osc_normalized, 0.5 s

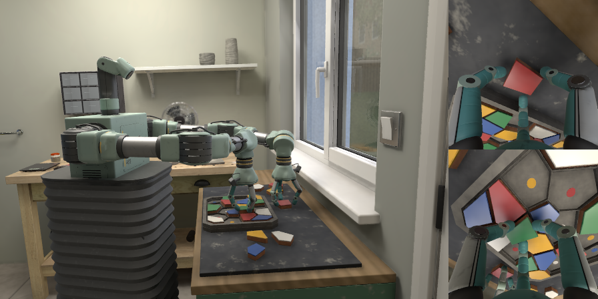R 512 34 60, 0 0 -100, -65 76 0, 35, tips 0 -25 146, 22 13 146, -23 13 146. L 646 190 37, 0 0 -100, 98 -18 0, 65, tips 0 41 147, 35 -20 146, -35 -20 147. Base. Camera 677 -1081 456, -20 97 -16, 98 20 -4

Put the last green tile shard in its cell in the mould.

[0.000, -0.003, -0.001, 0.000, 0.000, 0.000, 0.70, 0.000, -0.062, 0.026, 0.070, 0.042, 0.031, -0.068, 0.054, 0.031, -0.001, 0.004, -0.014, 0.000, 0.000, 0.000, 0.21, 0.000, -0.032, 0.000, -0.026, 0.012, 0.000, 0.022, 0.009, 0.001, 0.000, 0.000, 0.000]
